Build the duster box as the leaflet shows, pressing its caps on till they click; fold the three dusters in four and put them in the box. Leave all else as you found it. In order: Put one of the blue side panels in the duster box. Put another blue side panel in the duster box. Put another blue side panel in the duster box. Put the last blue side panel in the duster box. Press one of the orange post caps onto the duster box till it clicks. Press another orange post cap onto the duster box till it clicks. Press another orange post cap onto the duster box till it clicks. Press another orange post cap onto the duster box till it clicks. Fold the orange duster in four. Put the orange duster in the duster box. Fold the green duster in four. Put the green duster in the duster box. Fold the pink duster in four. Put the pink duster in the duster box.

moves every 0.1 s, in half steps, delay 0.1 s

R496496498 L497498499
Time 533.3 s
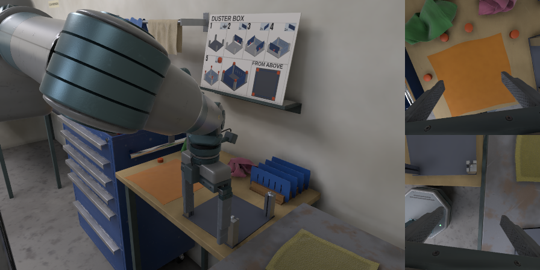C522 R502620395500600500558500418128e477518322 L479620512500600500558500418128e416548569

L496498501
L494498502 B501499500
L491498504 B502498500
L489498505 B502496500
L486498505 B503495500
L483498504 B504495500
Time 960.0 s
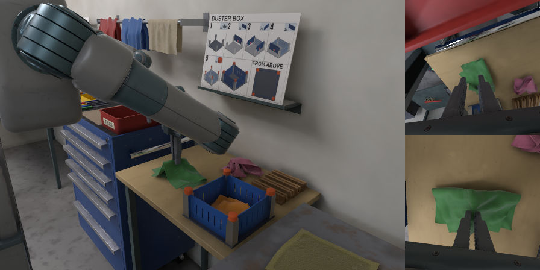C522 R475635513500600500564500423009e510575436 L448605548521591463586500550027e357514592

R501448497
R499448498e519460516
R501448497500498500500e526448516
R502448496500496500500e526446516
R505448494498490501500e524452510
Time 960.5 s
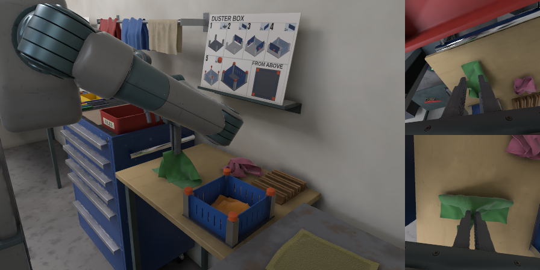C522 R475625514500600500564500423009e513569438 L448605548521591463586500550027e357514592

R512448492498482501500e527446508
R518450490500474500500e534434503
R524448489500466500500e534432501
R526448489500462500500
R528448488500460500500
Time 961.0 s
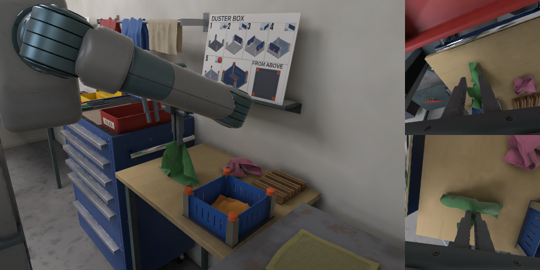C522 R478615512500600500574500433009e520556439 L448605548521591463586500550027e357514592

R526452489500462500500
R522458490500466500500
R516468491500474500500
R512478492500482500500 L499498498
hold
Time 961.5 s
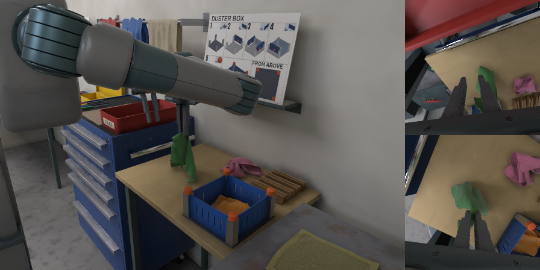C522 R483606511500600500589500454009e524548437 L448605548521591463586500550027e357514592

hold
R501496497
hold
hold
hold
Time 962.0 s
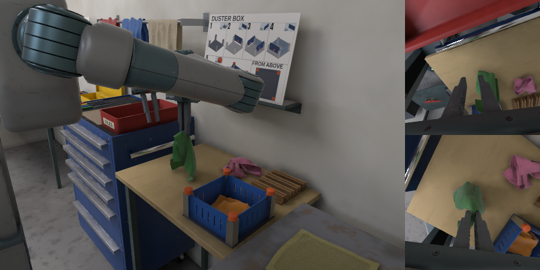C522 R484604511500600500591500458009e525547437 L448605548521591463586500550027e357514592

hold
hold
hold
hold
hold
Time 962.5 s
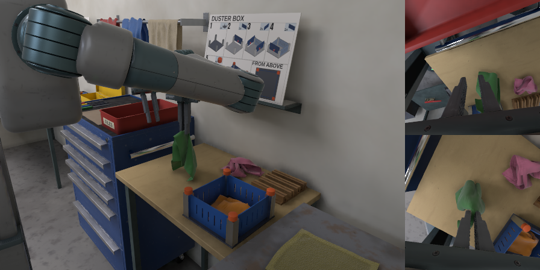C522 R484604511500600500591500458009e525547437 L448606548521591463586500550027e357514592

hold
hold
hold
hold
hold
